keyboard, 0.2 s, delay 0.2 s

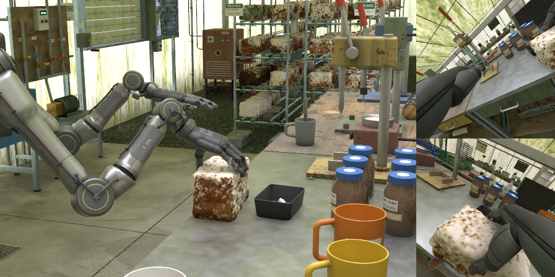R 29 513 1762, 17 97 18, 97 -14 -17, 114, tips 20 -7 147, 27 132 144, 5 126 149, -14 125 144, -32 126 121. L -90 450 2156, 38 93 2, -92 37 12, 35, tips 66 -124 89, 32 -170 116, 5 -182 121, -21 -172 116, -47 -146 101. Camera 631, 0 23 97, 100 2 0

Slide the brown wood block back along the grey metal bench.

R> a9 s38 q4 x10
